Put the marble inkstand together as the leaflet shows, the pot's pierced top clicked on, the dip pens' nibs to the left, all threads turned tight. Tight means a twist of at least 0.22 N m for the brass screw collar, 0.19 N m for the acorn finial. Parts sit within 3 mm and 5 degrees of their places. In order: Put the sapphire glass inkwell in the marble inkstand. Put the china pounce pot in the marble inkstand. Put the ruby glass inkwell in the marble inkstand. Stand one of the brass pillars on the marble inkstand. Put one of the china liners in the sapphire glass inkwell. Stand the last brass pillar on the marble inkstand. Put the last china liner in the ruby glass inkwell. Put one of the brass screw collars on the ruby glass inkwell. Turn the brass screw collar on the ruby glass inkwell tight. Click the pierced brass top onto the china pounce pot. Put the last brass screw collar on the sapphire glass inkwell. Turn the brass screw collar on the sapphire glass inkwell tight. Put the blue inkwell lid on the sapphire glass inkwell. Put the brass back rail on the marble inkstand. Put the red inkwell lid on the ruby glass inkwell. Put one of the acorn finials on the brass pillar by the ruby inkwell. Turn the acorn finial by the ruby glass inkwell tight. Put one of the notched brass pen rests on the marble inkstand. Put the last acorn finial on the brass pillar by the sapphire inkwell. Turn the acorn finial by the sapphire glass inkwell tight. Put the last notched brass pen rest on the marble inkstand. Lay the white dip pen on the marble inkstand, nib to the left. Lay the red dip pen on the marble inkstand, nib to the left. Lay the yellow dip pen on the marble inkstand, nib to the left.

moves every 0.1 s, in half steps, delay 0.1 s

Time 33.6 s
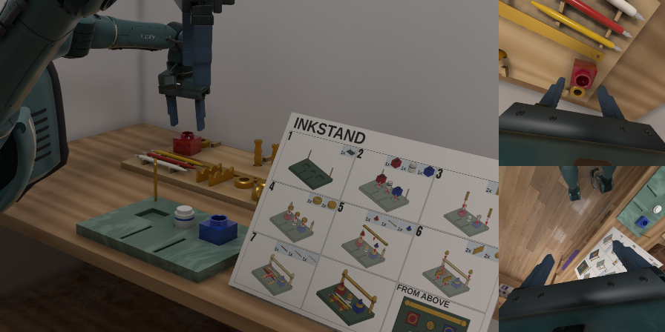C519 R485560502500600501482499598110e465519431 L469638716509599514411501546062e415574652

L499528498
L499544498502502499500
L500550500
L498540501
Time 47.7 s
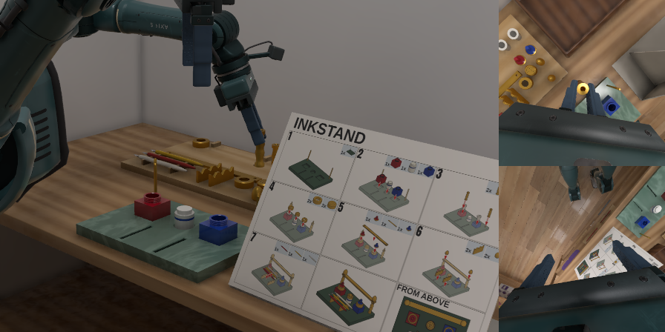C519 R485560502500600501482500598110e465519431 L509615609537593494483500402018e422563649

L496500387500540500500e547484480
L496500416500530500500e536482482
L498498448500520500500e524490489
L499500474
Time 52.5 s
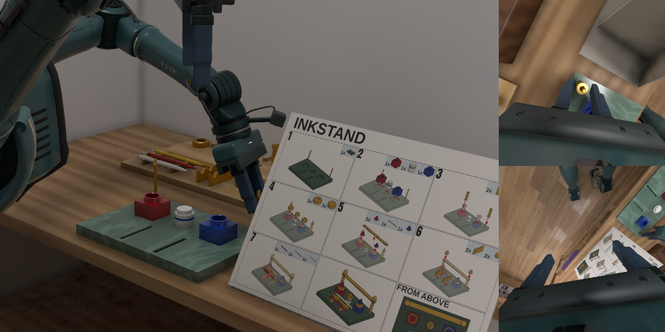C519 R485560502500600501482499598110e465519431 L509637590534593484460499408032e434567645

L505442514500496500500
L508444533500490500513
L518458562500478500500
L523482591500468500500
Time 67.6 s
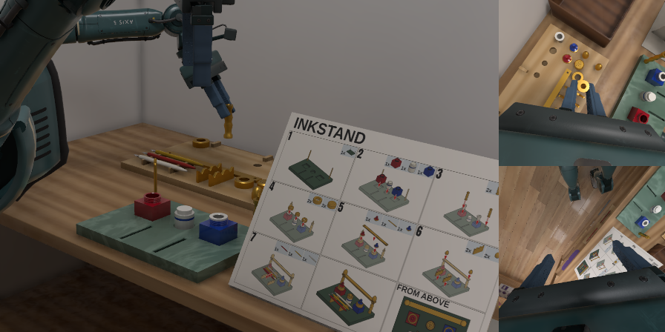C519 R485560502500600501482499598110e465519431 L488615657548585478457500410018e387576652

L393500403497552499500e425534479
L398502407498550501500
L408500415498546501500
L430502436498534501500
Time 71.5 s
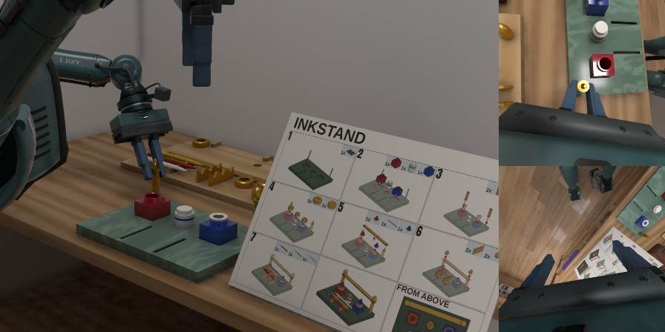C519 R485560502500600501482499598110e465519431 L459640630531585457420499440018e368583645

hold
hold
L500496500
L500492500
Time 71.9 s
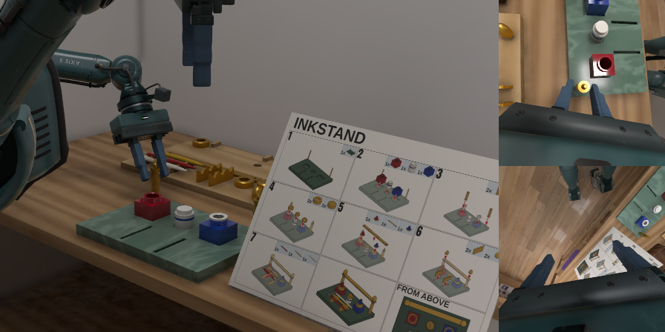C519 R485560502500600501482499598110e465519431 L459640630531585457420499440032e368583645

L500482500
L500468500
L504452502
L511440505500496500500
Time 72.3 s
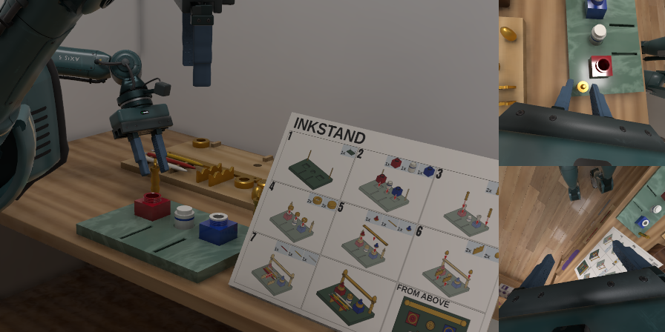C519 R485560502500600501482499598110e465519431 L459635630531585457420499440032e367583645

L531440513500490500513
L556448525500480500500e541492518
L582466539500470500500e560484524
L604484550500462500500e576476526
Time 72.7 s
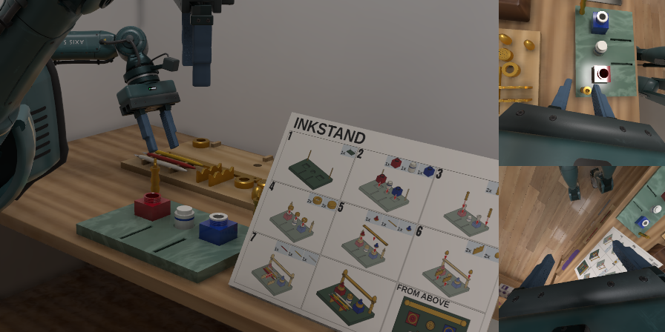C519 R485560502500600501482499598110e465519431 L467623634535585460426499432045e375581648

L618496555500458500500
L622500558500456500500
L620502559502456499500
L621502560502456499500
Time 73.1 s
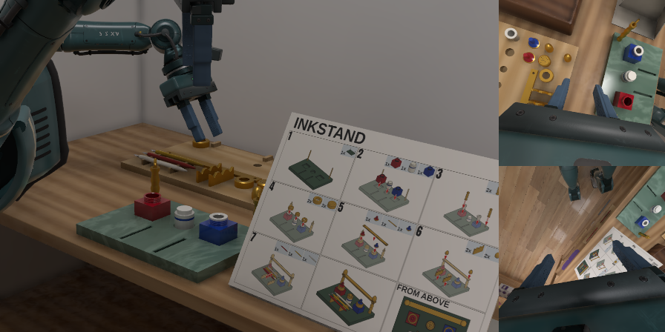C519 R485560502500600501482500598110e465519431 L491622646544585471449498414045e394574653

L620502559502456499500
L618502560502456499500e607474490
L618502560502456499500e610474481
L618500560502456499500e615482470
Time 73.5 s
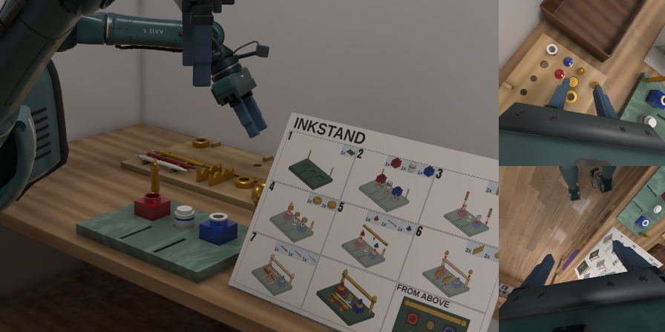C519 R485560502500600501482500598110e465519431 L515622658551585486478497403045e417569651

L609508557502458499500e614492461
L594520550503464498500
L566540537503472498500
L540562523502482499500
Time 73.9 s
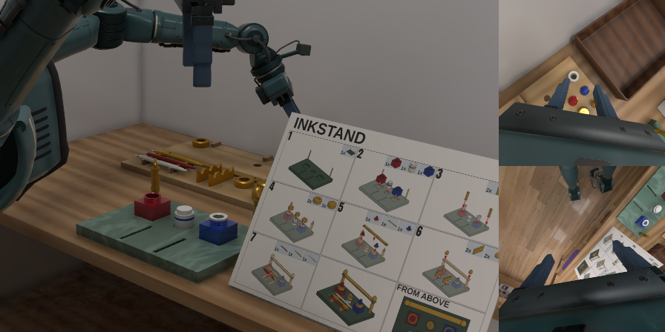C519 R485560502500600501482499598110e465519431 L537624668553585500505498400045e438570643

L519576514
L507580507
L499570503
L498550501
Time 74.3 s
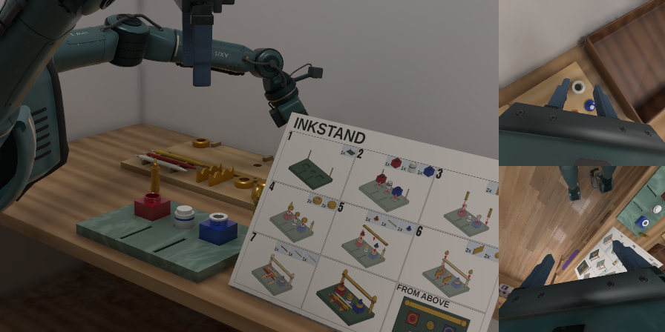C519 R485560502500600501482499598110e465519431 L541639670553585503510498401045e444578640

L498526501
hold
L500502500
hold
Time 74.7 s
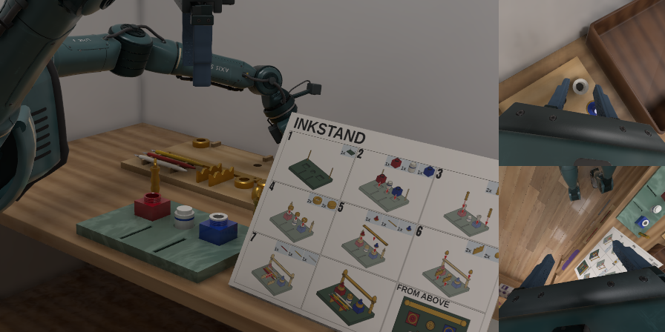C519 R485560502500600501482499598110e465519431 L540644671553585504510498401045e444580639

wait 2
L500512500
L501522502503498501500
L501526502
L502520499
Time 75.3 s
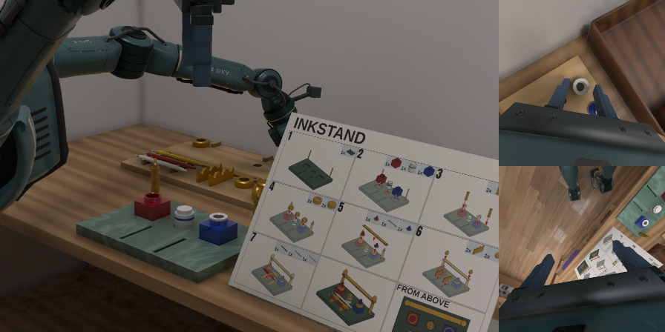C519 R485560502500600501482499598110e465519431 L541647671553585505511499401045e445581639

hold
L500504500
hold
L498500501500500500460
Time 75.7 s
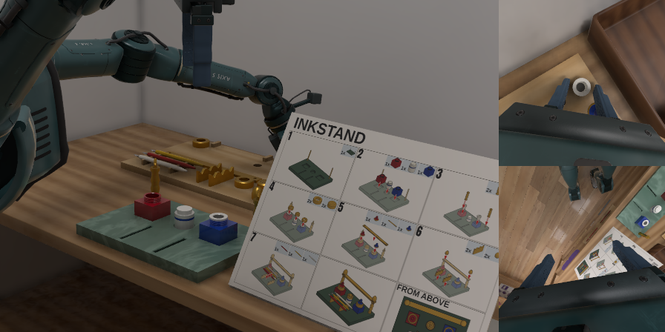C519 R485560502500600501482499598110e465519431 L541649671553585505511499401045e445582638

L500498500500500500460
L500500500500500500460
L500500500
hold
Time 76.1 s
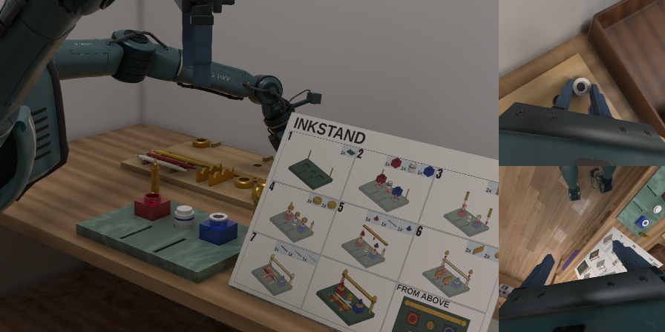C519 R485560502500600501482499598110e465519431 L541649671553585505511499401031e445582638

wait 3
L500494500
L500484500
L500464500
L499444498
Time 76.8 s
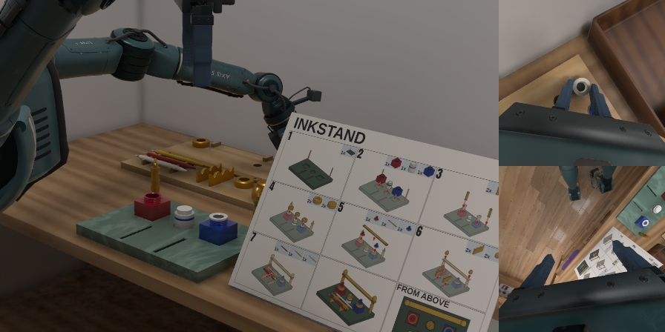C519 R485560502500600501482499598110e465519431 L541646671553585505511499401031e444580639

L490424492497506499500
L476416482498512501500
L450432462498524501500
L425460443498536501500
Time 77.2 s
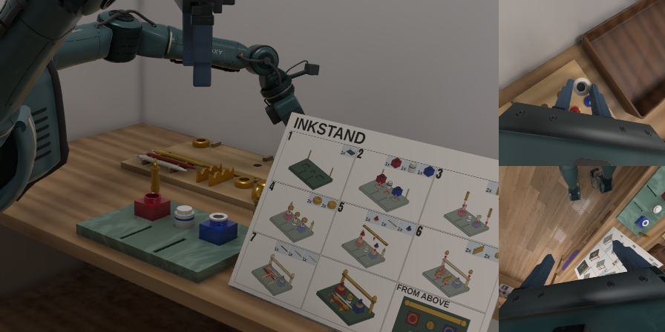C519 R485560502500600501482499598110e465519431 L535630667553585500502499400031e435572645

L401482429498546501500
L389494418498552501500
L384500415497556499500
L383502413497556499500
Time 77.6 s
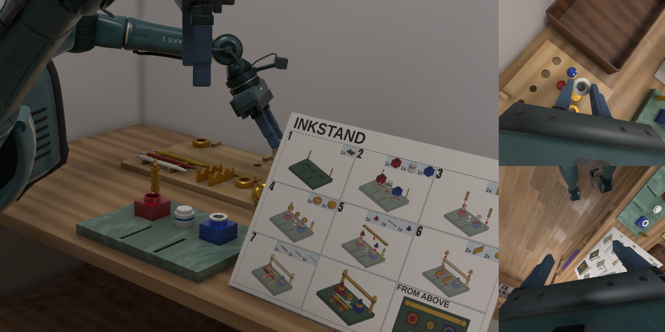C519 R485560502500600501482499598110e465519431 L514628651550585482468499405031e412572652

L381502414498556501500
L382500416498556501500
L380500417498556501500
L380502417498556501500
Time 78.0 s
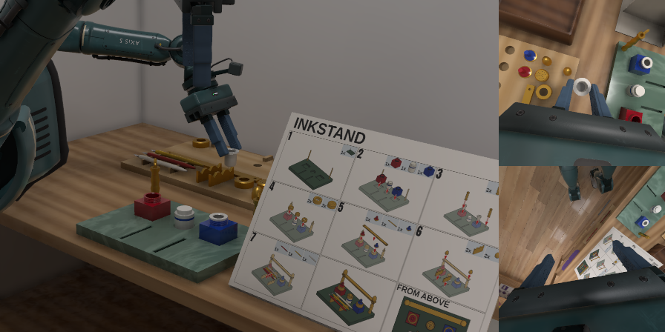C519 R485560502500600501482499598110e465519431 L489628634540584465434500425031e392575652

L380502417498556501500e425518486
L383504420498554501500e430520482
L398510432498548501500e445520484
L420518446498538501500
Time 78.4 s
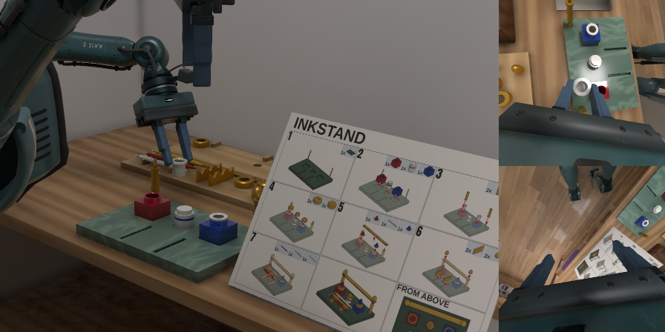C519 R485559502500600501482499598110e465519431 L466629618525585453412500453031e377579649

L450526466499524503500
L474524484499512503500
L492514496
L497504499
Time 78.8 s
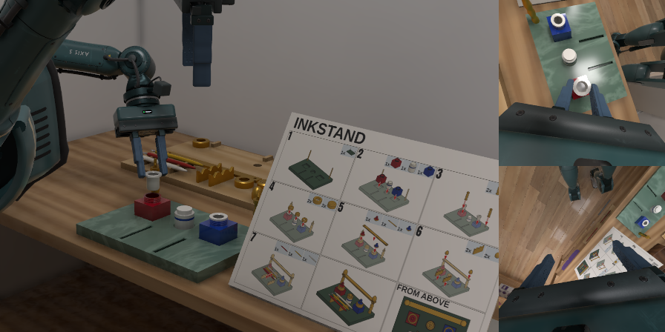C519 R485560502500600501482499598110e465519431 L459633613518585450407499464031e375579648

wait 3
L500502500
L500506500
L502508499
L502510499
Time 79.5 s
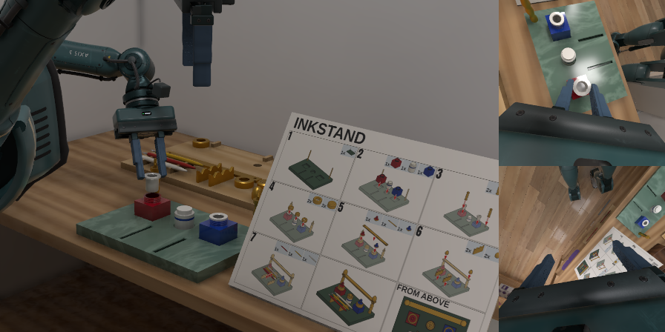C519 R485560502500600501482499598110e465519431 L459634613518585450407499464031e375579648

L500510500
L499512498
L500512500
L500512500
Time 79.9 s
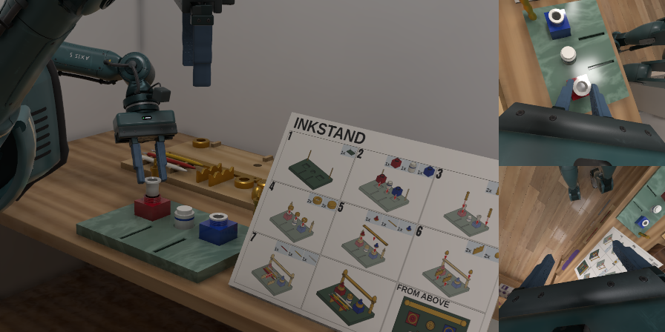C519 R485560502500600501482499598110e465519431 L459636613518585450407499464031e375579648

L500510500
L500510500
L500512500
L500512500
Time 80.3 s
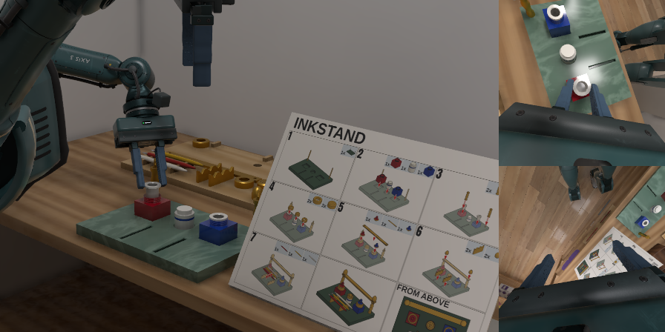C519 R485560502500600501482499598110e465519431 L459638613519585450407499464031e376579649

L500512500
L500510500
L500510500
L500510500
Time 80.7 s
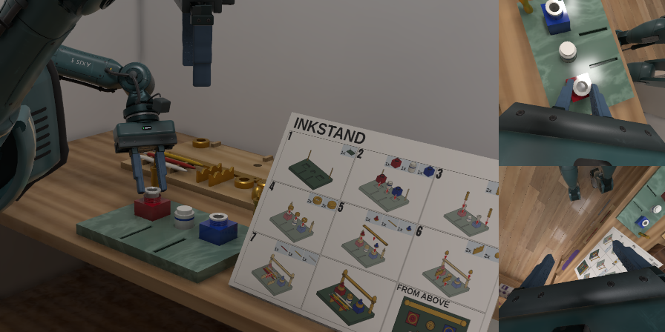C519 R485560502500600501482499598110e465519431 L460641613518585450407499464031e376579649

L500508500
hold
hold
L500500500
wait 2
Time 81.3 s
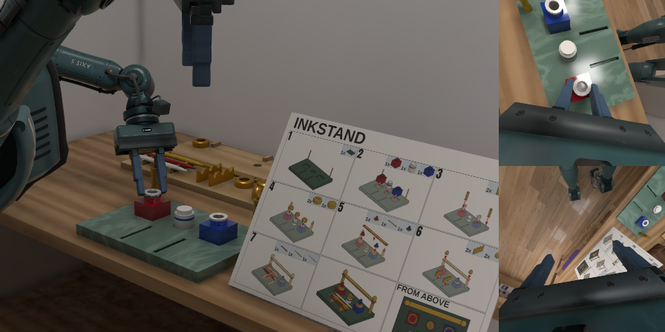C519 R485560502500600501482499598110e465519431 L460641613519585450407499464031e376579649

hold
L500500500500500500514
hold
hold
hold
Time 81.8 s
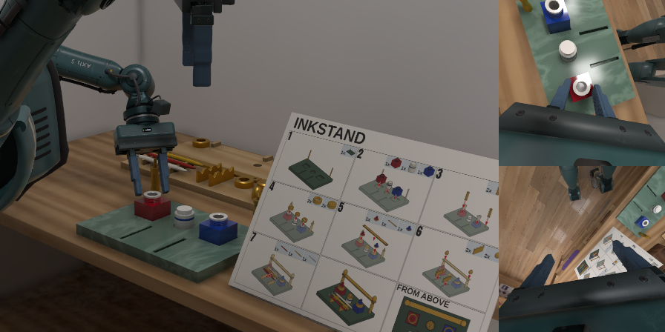C519 R485560502500600501482499598110e465519431 L460641613518585450407499464045e376579649

hold
L500496500
L501492502
L510480508504502499500
L524472520507504500505
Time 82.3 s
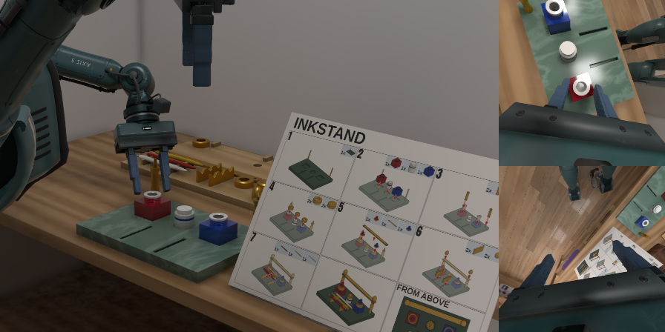C519 R485560502500600501482499598110e465519431 L460639613518585451407499464045e376579649

L549478539514508503500
L574490559521510505500
L593504572526512506500
L602514583529514507500
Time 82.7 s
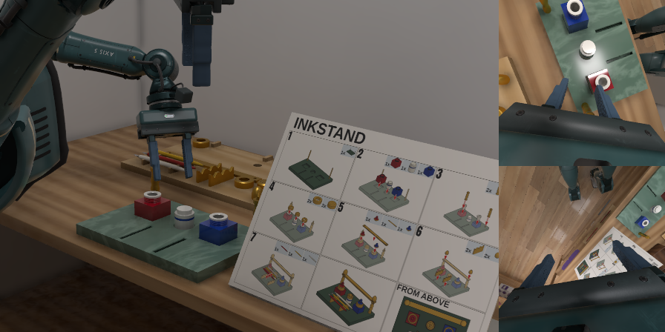C519 R485560502500600501482500598110e465519431 L474637624513591461405501470050e392575652

L605520586531514506500
L606520588532514505500e629478487
L606518588533514506500
L605516586533514506500
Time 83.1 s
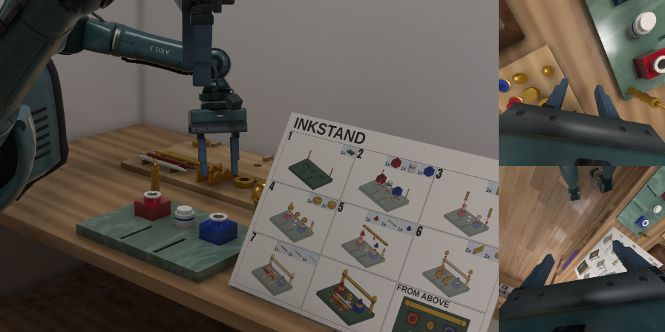C519 R485560502500600501482500598110e465519431 L496640642505598481402501480050e419571651

L595522578528512505500
L582524567525512505500
L557524548518508502500
L534522528513506501500
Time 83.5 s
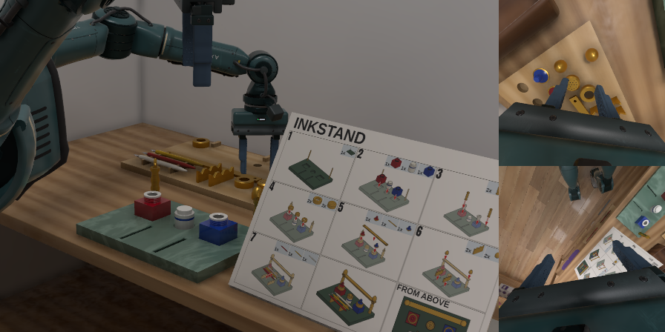C519 R485560502500600501482500598110e465519431 L512644655500600496401500488050e440573642

L513514515
hold
hold
hold
hold
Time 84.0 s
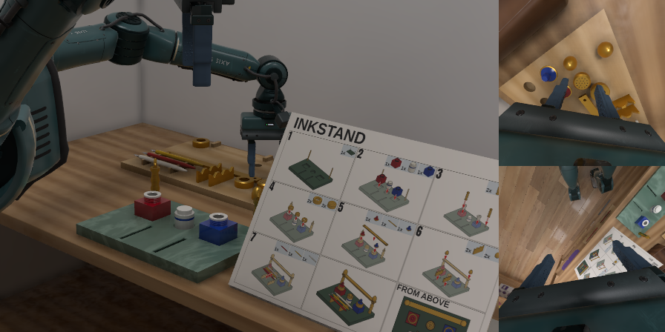C519 R485560502500600501482499598110e465519431 L514646657500600499401500489050e443574641

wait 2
L500508500
L500518500500498500500
L500526500
L502528499
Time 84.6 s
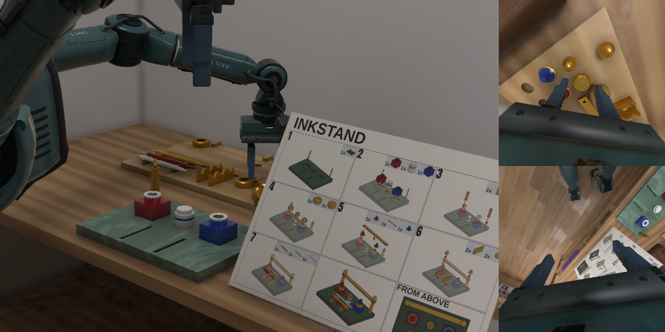C519 R485560502500600501482499598110e465519431 L514649657500600499401500489050e443576640

L502522499499500498500
L500524500499500498460
L500524500499500498460
L502524499499500498460
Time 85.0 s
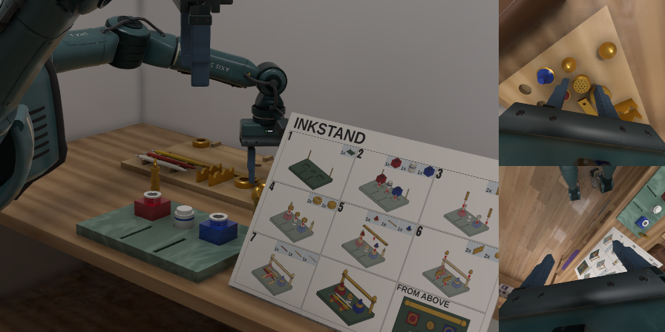C519 R484560502501600501482499598110e465519431 L513650657500600499401500488039e443576640

L506524501499500498461
hold
hold
hold
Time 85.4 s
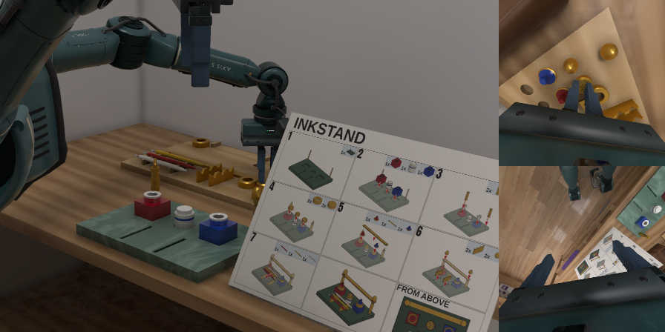C519 R484560502500600501482499598110e465519431 L514649657501600499401501488003e444576640

hold
hold
hold
L502504503
hold
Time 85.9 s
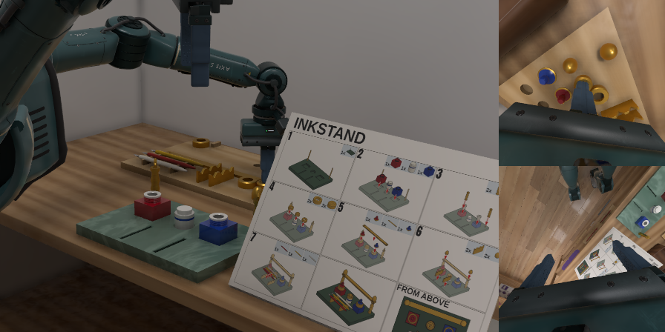C519 R485560502500600501482499598110e465519431 L514649657500600499401500488000e444576640

hold
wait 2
L500500500
hold
hold
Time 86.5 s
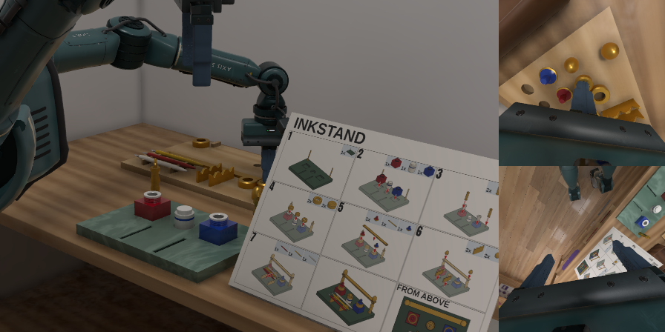C519 R485560502500600501482499598110e465519431 L515649657501600499401500488000e444576640

hold
L500500500500500500540
L500500500500500500540
L500500500500500500540
L500500500500500500537
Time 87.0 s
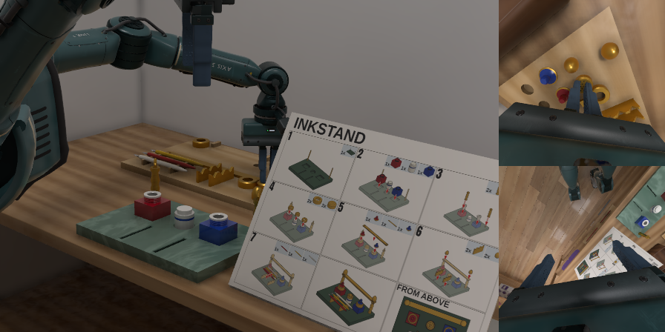C519 R485560502500600501482499598110e465519431 L515649657501600499401500488018e444576640

hold
hold
hold
hold
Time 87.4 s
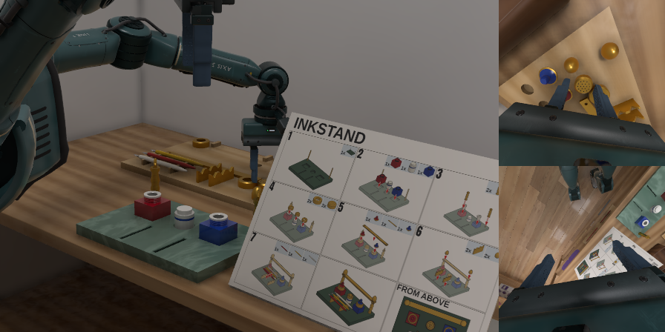C519 R485560502500600501482499598110e465519431 L515649657501600499401500488050e444576640

L500504500
L497516499
L493530500500502500500
L492524498
L493514500
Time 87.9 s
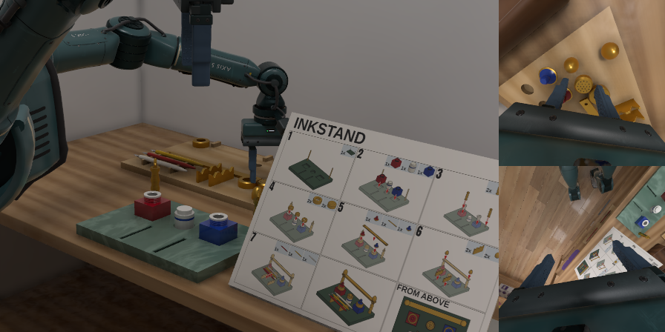C519 R484559502500600501482499598110e465519431 L515649657501600499401501489049e444576640

L493506500
L493500500
L496498501
L500498500
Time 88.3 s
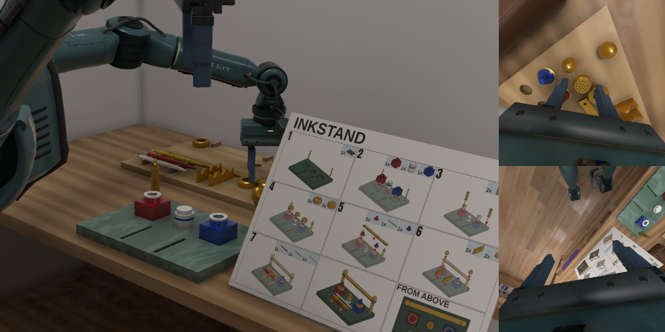C519 R485560502500600501482499598110e465519431 L514649657500600499401500489050e443576641

hold
hold
hold
L502492499
L502486499
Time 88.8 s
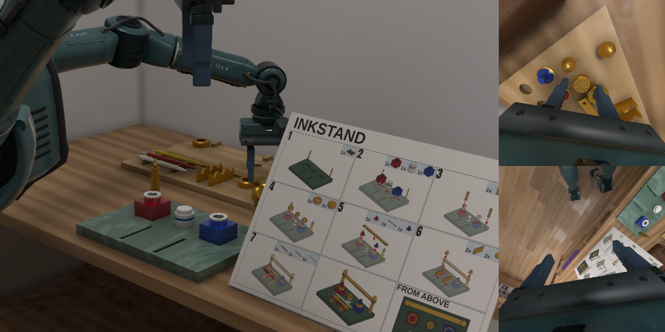C519 R485560502500600501482499598110e465519431 L514649657501600499401500489050e442576641

L502480499
L502482499
L502488499
hold
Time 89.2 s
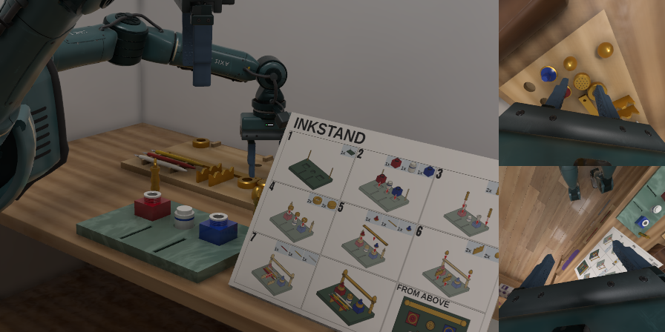C519 R485560502500600501482499598110e465519431 L514645657501600499401501489050e442574641

hold
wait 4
L500510500
L498520501
L498530501
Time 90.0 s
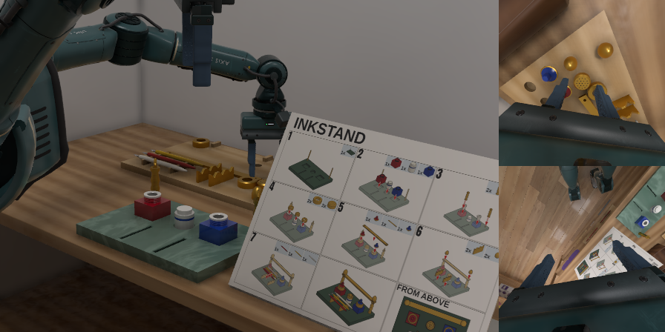C519 R485560502500600501482499598110e465519431 L514647657500600499401500489050e442575641

L500532500
L500526500
L499524498500500500460
L499524498500500500460
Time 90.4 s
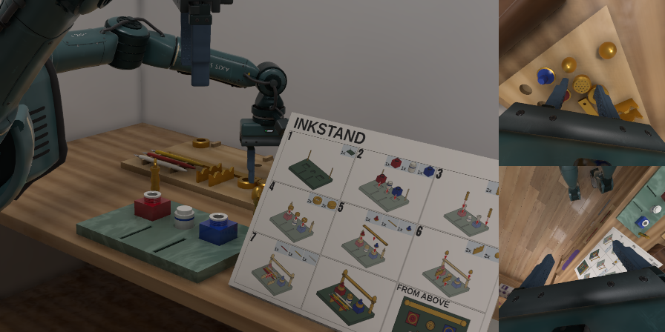C519 R484560502500600501482499598110e465519431 L514650657500600499401500489050e443577640

L500524500499500498460
L506524501498500497460
hold
L498526501500500500500
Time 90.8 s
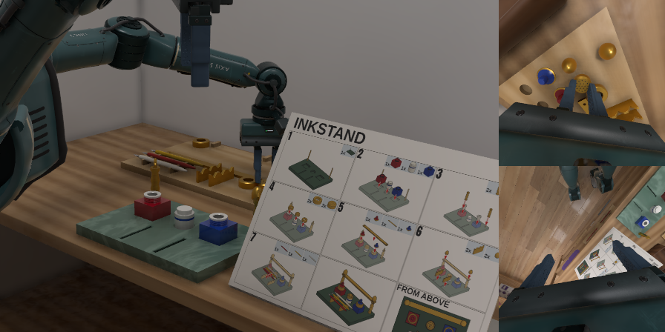C519 R484560502500600501482499598110e465519431 L514649657501600499401501488013e443577640

hold
hold
L501526502
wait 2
L502504503
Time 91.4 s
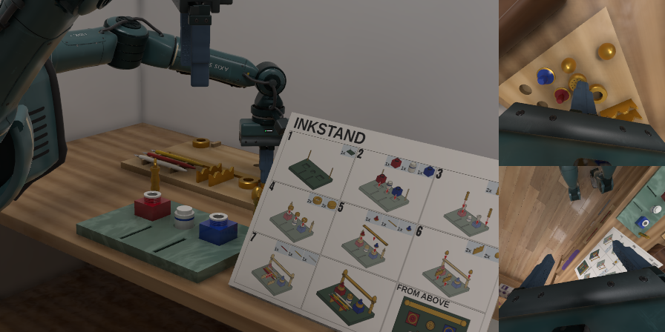C519 R484560502500600501482499598110e465519431 L514649657501600499401501488000e443577640

hold
hold
hold
L500500500500500500500
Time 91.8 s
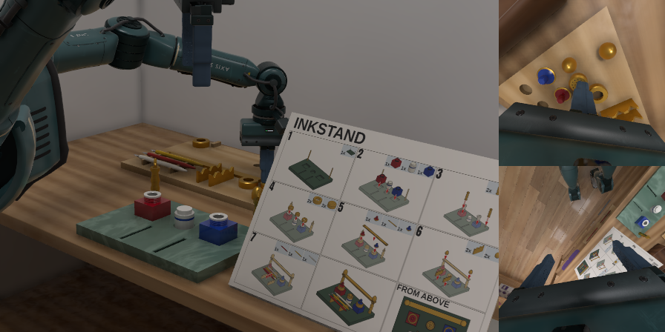C519 R485560502500600501482499598110e465519431 L514649657501600499401500488000e443576641

hold
hold
hold
hold
L500502500500500500540
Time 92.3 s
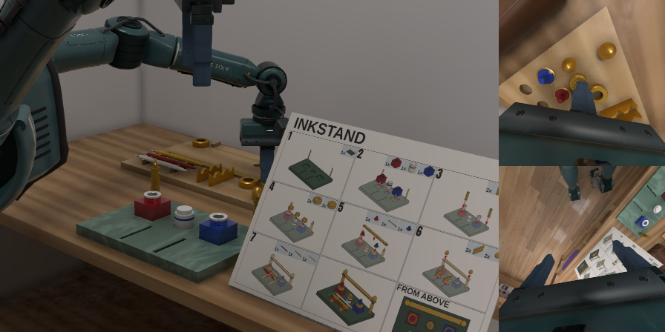C519 R485560502500600501482499598110e465519431 L514649657500600499401500488000e443576641

L500500500500500500540
L500500500500500500540
L500500500500500500540
hold
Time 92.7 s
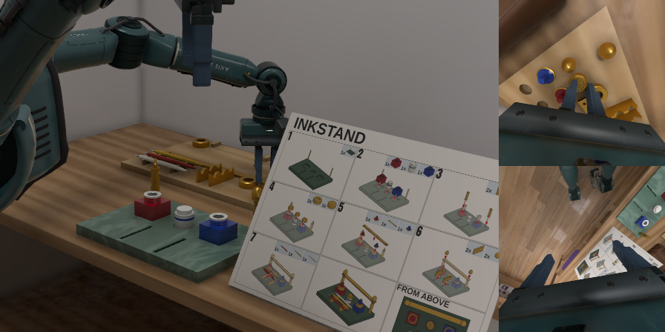C519 R485560502500600501482499598110e465519431 L514649657500600499401500488028e443576641

hold
hold
hold
L501510502
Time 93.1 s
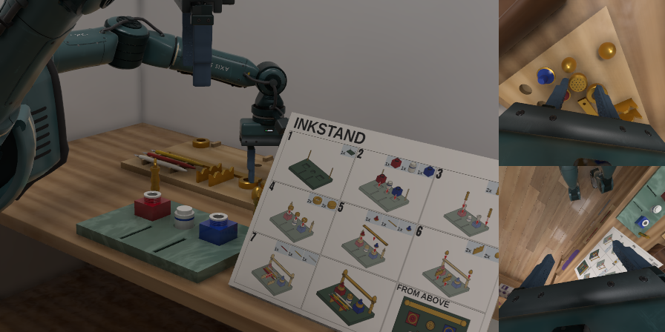C519 R485560502500600501482499598110e465519431 L514649657500600499401500488050e443576641

L501528502
L500526500500502500500
L501514502
L501504502
